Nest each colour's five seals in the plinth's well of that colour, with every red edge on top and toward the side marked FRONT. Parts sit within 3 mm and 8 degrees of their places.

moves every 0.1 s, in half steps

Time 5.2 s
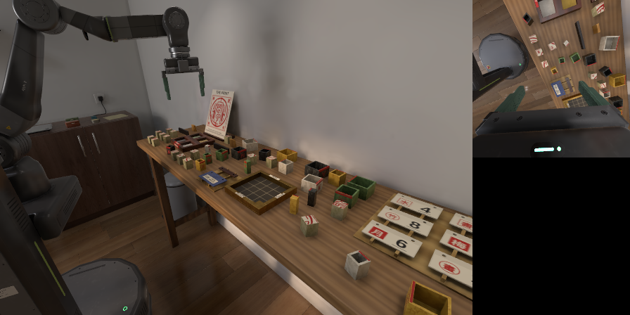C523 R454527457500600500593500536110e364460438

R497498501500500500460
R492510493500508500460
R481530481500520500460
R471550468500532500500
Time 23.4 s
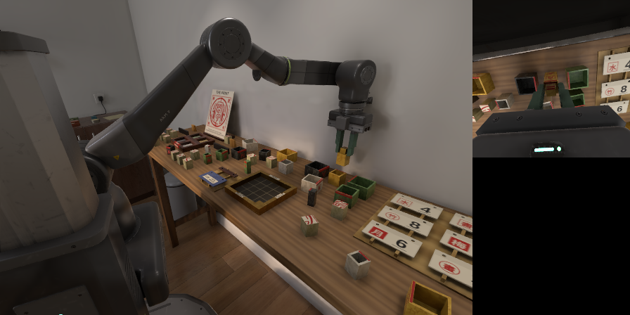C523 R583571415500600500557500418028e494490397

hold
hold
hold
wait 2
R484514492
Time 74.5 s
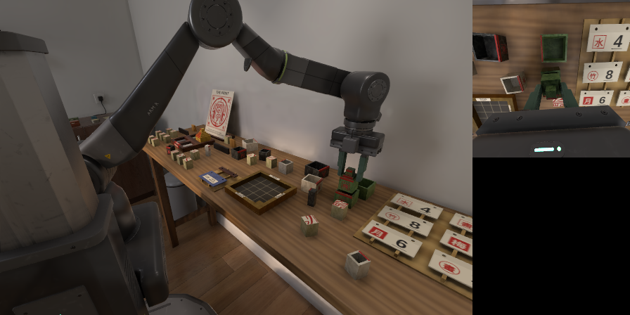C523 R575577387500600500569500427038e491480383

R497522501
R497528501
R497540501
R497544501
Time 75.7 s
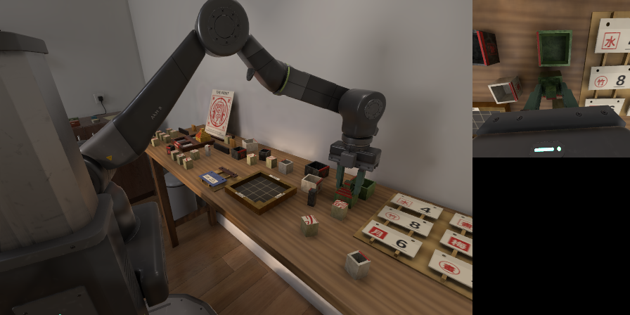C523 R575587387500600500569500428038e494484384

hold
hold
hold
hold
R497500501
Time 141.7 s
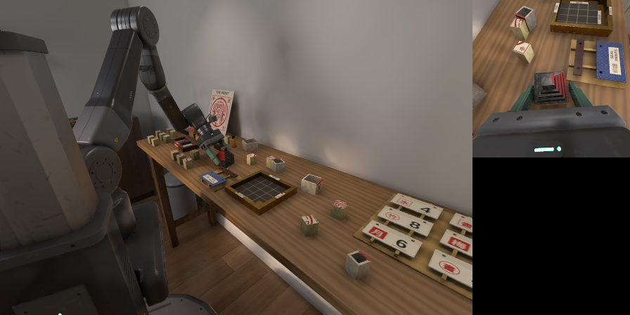C523 R484593459553575461441500419070e429473437

hold
hold
hold
R500498500509498512500
R500496500517498523500
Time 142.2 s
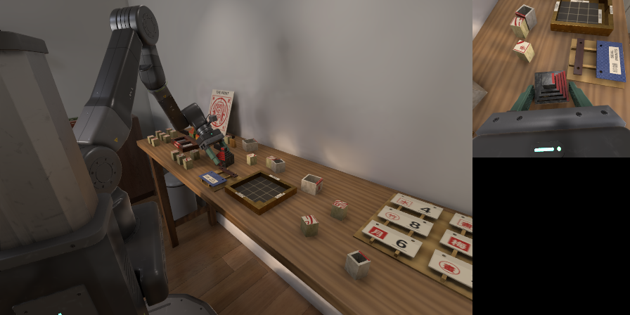C523 R484592459553576461441500419070e430472435

R499494497518500526500
R497496497518500526500
R496498499518500526500
R498496499518500526500
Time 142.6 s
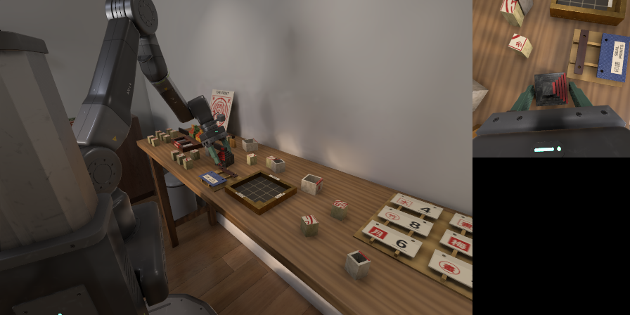C523 R484592459537589473442500419070e433466427

R498496499518500526500
R498494499518500526500
R498494499518500526500
R498496499518500526500
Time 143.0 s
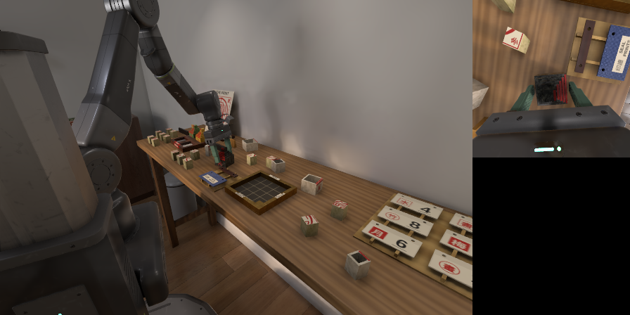C523 R484591460516598488442500419070e437463421

R498498499518500526500
R498496499517500523500
R498496499512502515500
hold
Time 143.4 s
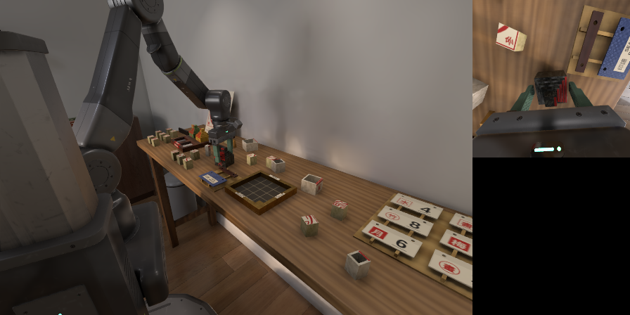C523 R484591460500600500441500419070e441462417

hold
R498498499500500500460
R499498497500500500460
R499498497500500500460
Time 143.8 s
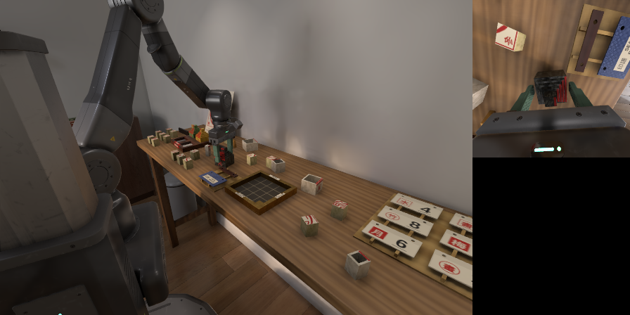C523 R483591460500600500441500419060e441462417

hold
R500500500500500500490
R500500500500500500490
R500500500500500500490
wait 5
R498470499
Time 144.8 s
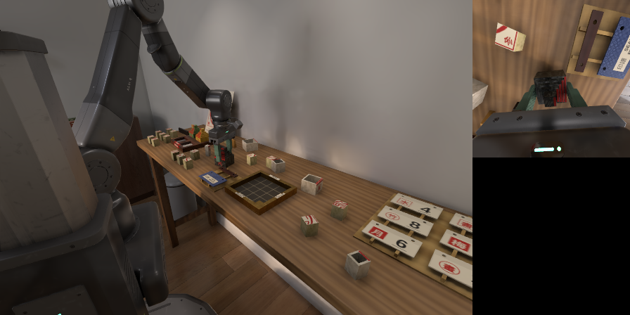C523 R483590460499600500441500419058e441462417

R497438503
R481416519501502498500
R462412540500506500500
R442430562500510500500
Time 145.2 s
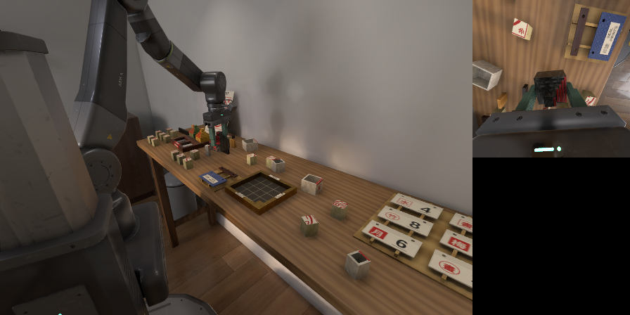C523 R479575464500600500439500420058e434456410

R429454579500512500500
R423472585500512500500
R421478584500512500500
R421482584500512500500
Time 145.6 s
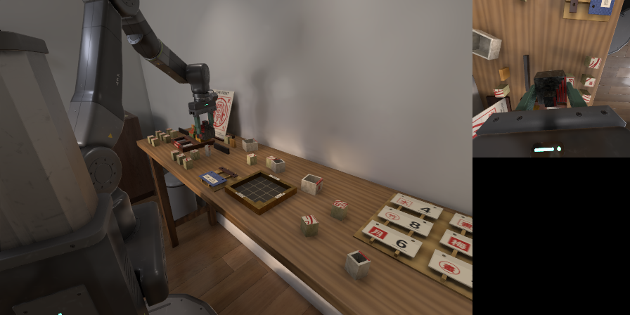C523 R461568485500600499432500427058e427457415

R421484584500512500500
R422490587502512501500
R423496585502512501500
R421506584502512501500
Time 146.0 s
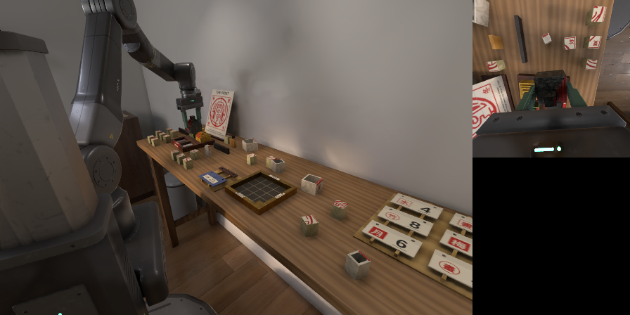C523 R444567504500600499425500434058e420463426

R422516582500512500500
R424528581500514500500
R427536578502512501500
R439534563502510501500
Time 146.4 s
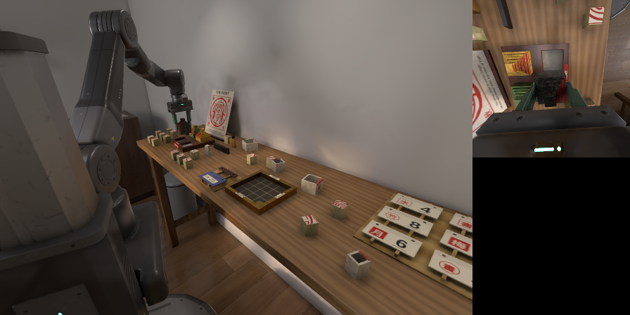C523 R430573520500600499420499440058e412474439

R455526550502508501500
R469516533502506501500
R481508519
R491500507
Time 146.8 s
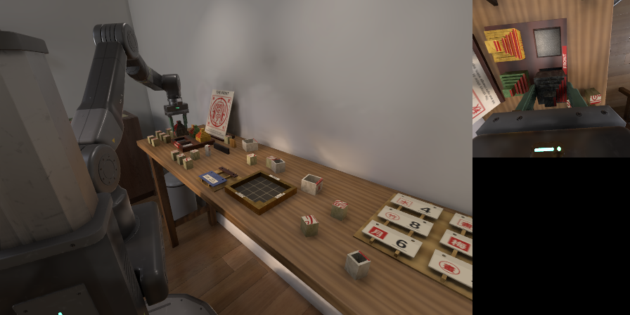C523 R422578529500600499417499444058e409480445

R497496501
hold
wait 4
R499510496
R499524496
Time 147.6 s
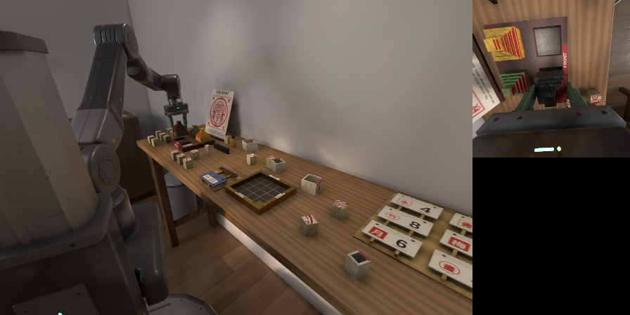C523 R422579529500600500417499444058e409481446

R499526496
R499518497
R499514497
R499516497
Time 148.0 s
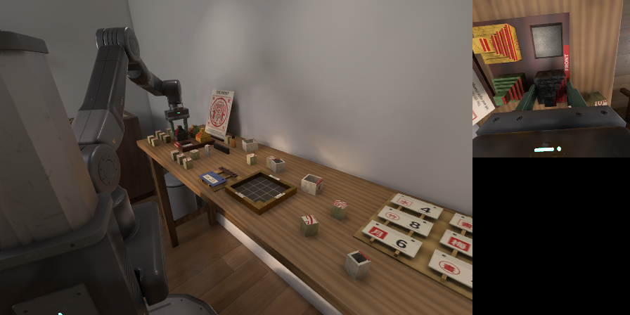C523 R422585529500600500417499444058e409483448

R499518497
R497520497
R496522499
R499520497
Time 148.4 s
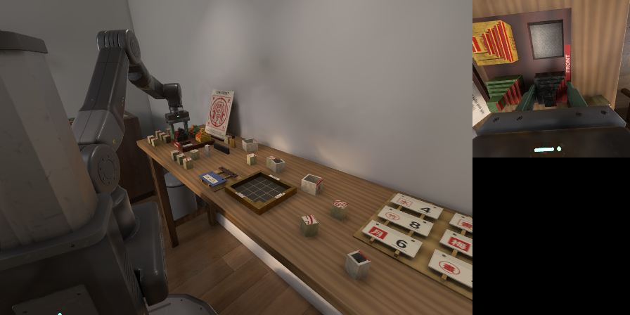C523 R422588529500600500417500444058e408485449

R499518497
hold
hold
R499506497
R499500497500500500510
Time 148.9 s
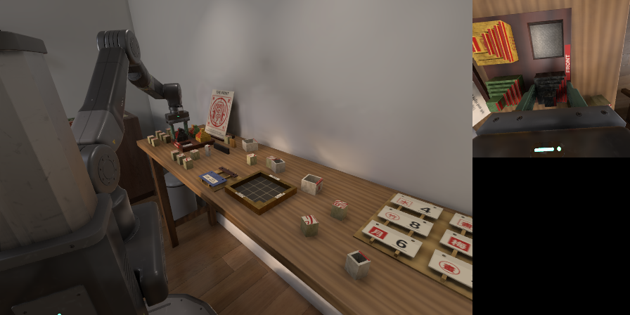C523 R422588529500600500417500444058e408485449

R499498497500500500509
hold
hold
hold
hold
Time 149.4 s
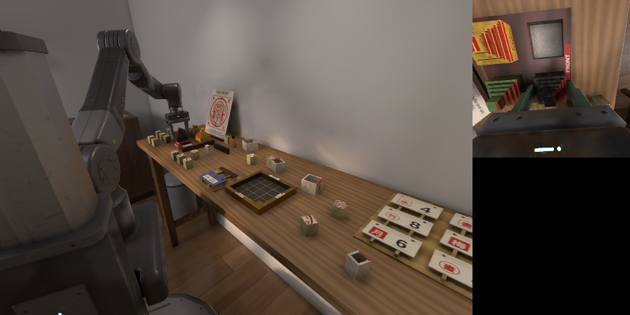C523 R422588529500600500417500444067e408484449

hold
hold
R499470497
R501440498
R506418489500498500500
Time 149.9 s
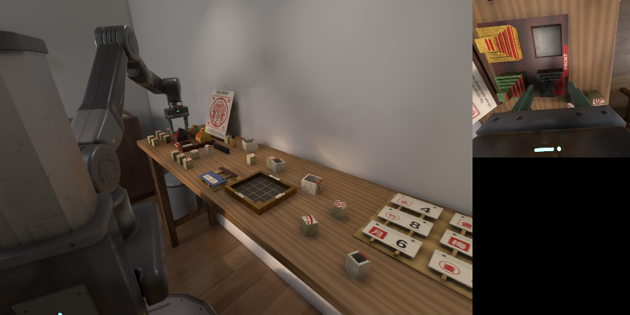C523 R422580529500600500417500444067e408482447

R518420479500494500500
R542454453500486500500
R564494429500478500460
R574514418500474500500
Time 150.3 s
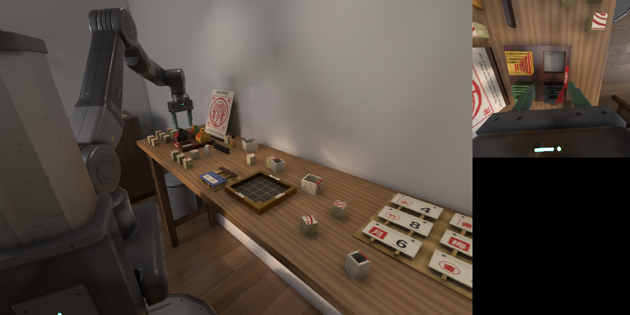C523 R433573517499600500425500434067e413473438

R575516416500474500500
R574516418500474500500
R574514418501474498500
R572516417499474497500
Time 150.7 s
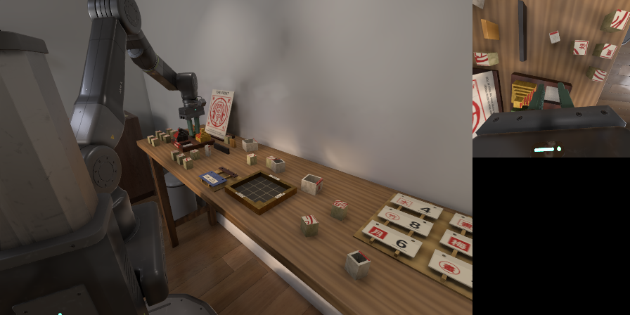C523 R449577500500600501440500420027e421466429

R571514419498474499500
R560512432500478500500
R547508447500482500500
R531506462498488499500
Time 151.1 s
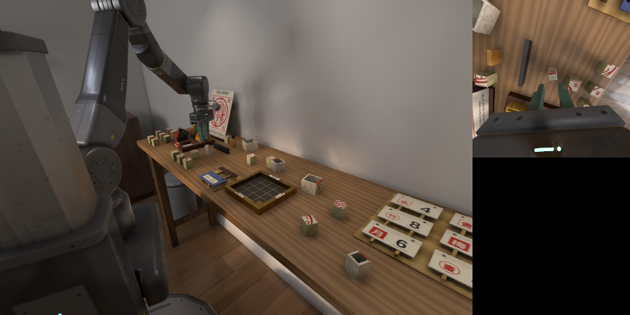C523 R461579486499600500453500412027e427462423

R520504475501494498500
R508500488501498498500
R502498494
hold
hold
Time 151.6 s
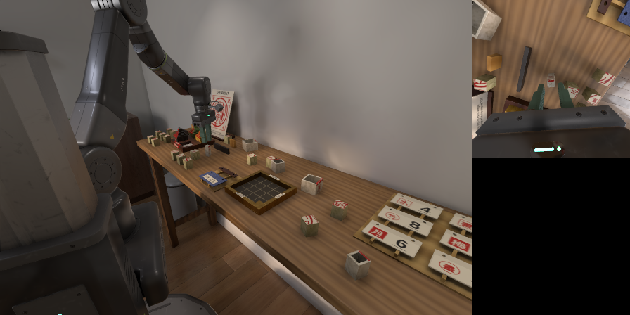C523 R463580484500600500454500411027e428462422

hold
R498512499
R498524499
R499532497
R499530497
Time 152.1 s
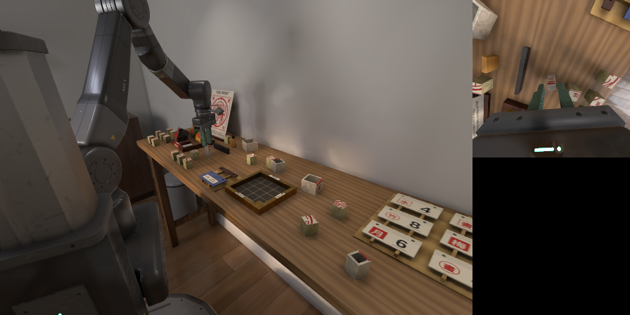C523 R463585484500600500454500411027e429463425

R499518497
hold
hold
R499498497500500500473
hold
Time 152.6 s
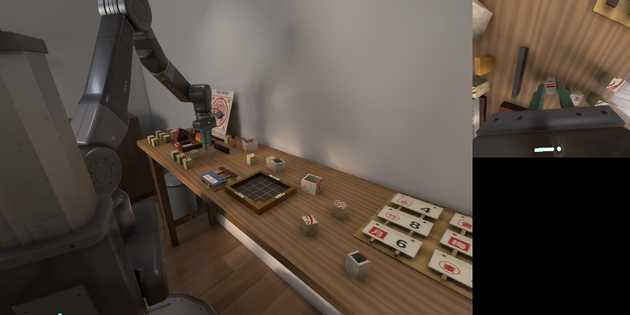C523 R463587484500600500454500411027e429464426

hold
hold
hold
hold
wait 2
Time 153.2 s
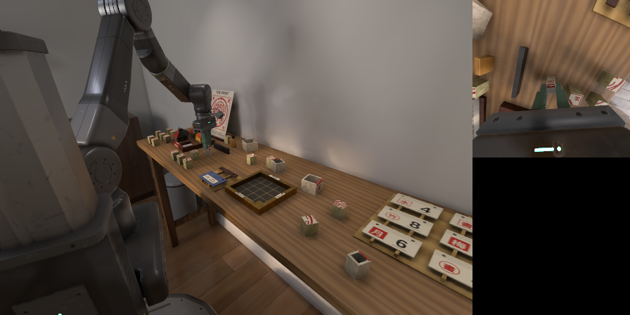C523 R463587484500600500454500411017e429465426

R501468498
R503436492
R518424468500496500500
R537430439500492500500
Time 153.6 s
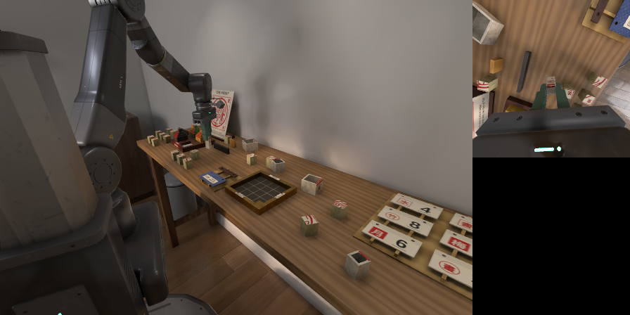C523 R465577481500600500456500410017e428460419

R554454415500488500500
R559480400500484500500
R562496397500484500500
R563498395500484500500
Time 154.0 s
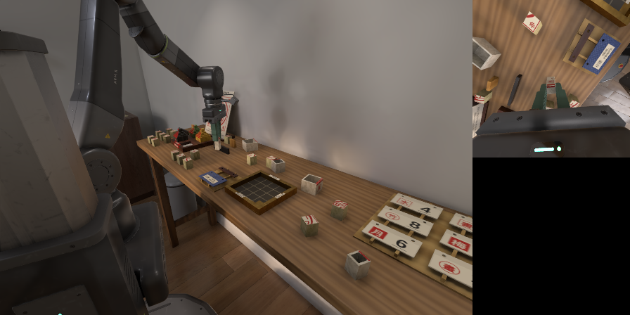C523 R479571458499600501467500406017e432453405

R563498395498484499500
R563498395498486499500
R564500398499486497500
R565500396499484497500
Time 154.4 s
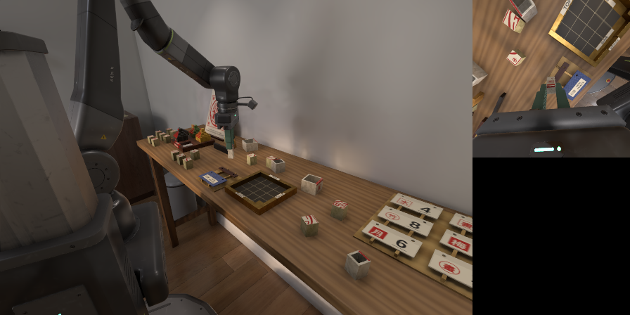C523 R494571436500600500478500402017e437451395

R563498395498484499500
R563500395500484500500
R564500398500484500500
R564500398498484499500
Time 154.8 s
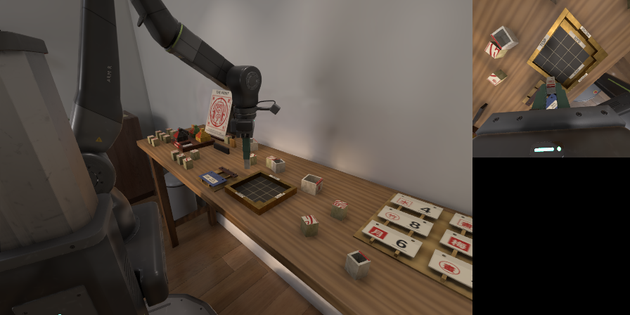C523 R506571416499600501489501401017e443450387

R564500398498484499500
R565500396499486497500
R565498396499486497500
R564498398498484499500
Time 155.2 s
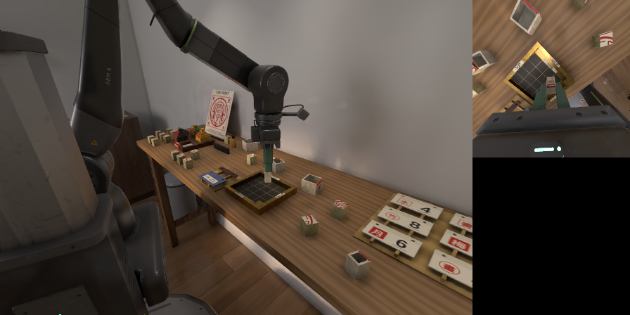C523 R522570390499600501501501400017e451452380

R564500398498484499500
R566500398498484499500
R564500398498484499500
R564500398498484499500
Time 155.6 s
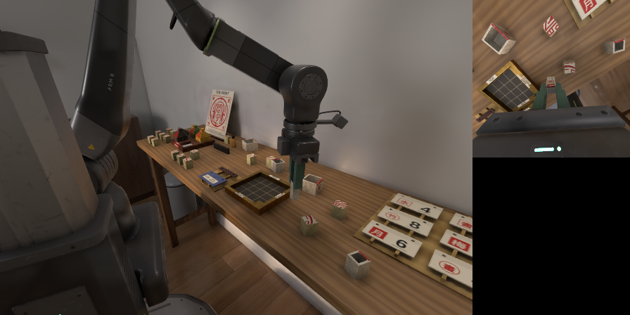C523 R536571368499600500514501401017e461455373

R564498398499486497500
R564498398499486497500
R564500398500484500500
R560500403500484500500
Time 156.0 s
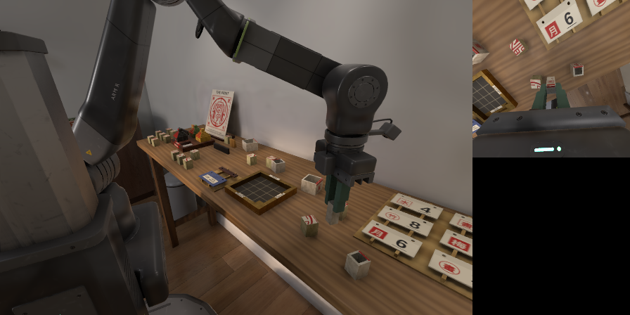C523 R550571345499600501525501403017e472462364

R551498416498488499500
R538498435498490499500
R526498456499494497500
R516498474499496497500
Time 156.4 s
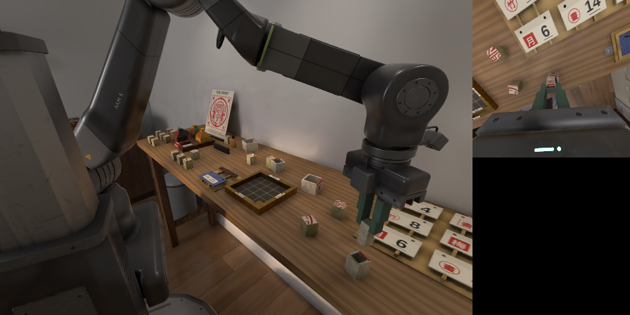C523 R558571332500600500532500405017e480468357

R506498489
hold
hold
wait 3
R497498503
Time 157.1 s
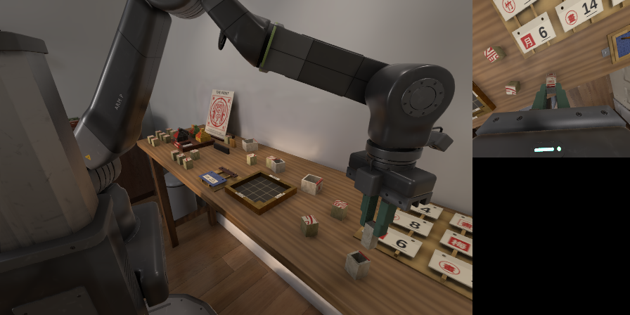C523 R559571331500600500532500405017e481468356

R496498505
R497498503
hold
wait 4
R484512496500502500500
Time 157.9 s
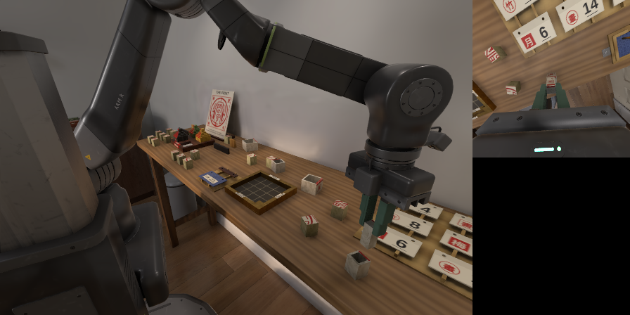C523 R559571331500600500532500405017e481468356

R474524491
R477526492
R490520499
R496522501
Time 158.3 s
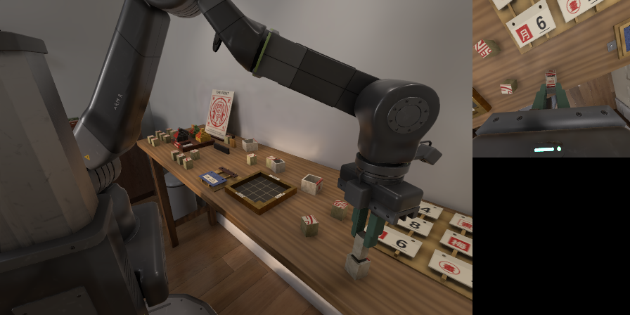C523 R555576330500600500531500405017e481468355

R497524501
R497530501
R497538501
R497540501
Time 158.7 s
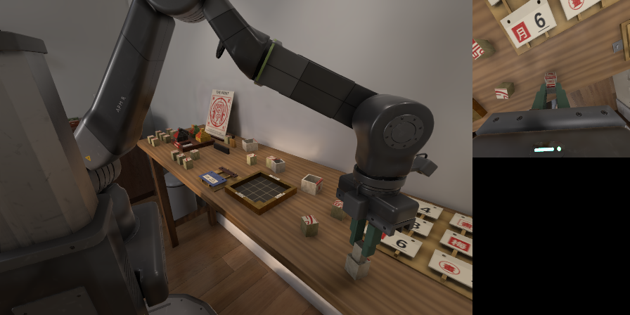C523 R555582330500600500531500405017e483470355

R497532501
R496526501
R496522501
hold
